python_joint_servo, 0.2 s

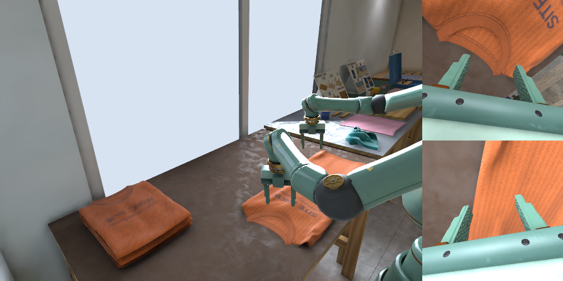R joints 61 35 -56 79 106 -124 -28, 518 -265 101, -10 -2 -100, -95 -28 10, 69. L joints 62 41 -66 94 109 -117 14, 471 227 103, -8 -1 -100, -95 -29 8, 70. Torso joints 361. Base. Camera 211 922 632, 56 -73 -39, -80 -60 -5
right.servo_j([1.056, 0.616, -0.985, 1.386, 1.848, -2.172, -0.494])
right.gripper.move(0.069)
left.servo_j([1.091, 0.712, -1.156, 1.647, 1.895, -2.038, 0.249])
left.gripper.move(0.070)
torso.move(0.361)
base.move(0.000, 0.000, 0.000)

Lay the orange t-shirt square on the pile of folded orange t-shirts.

right.servo_j([1.056, 0.573, -0.984, 1.394, 1.814, -2.168, -0.597])
right.gripper.move(0.072)
left.servo_j([1.102, 0.676, -1.212, 1.736, 1.867, -2.011, 0.507])
left.gripper.move(0.073)
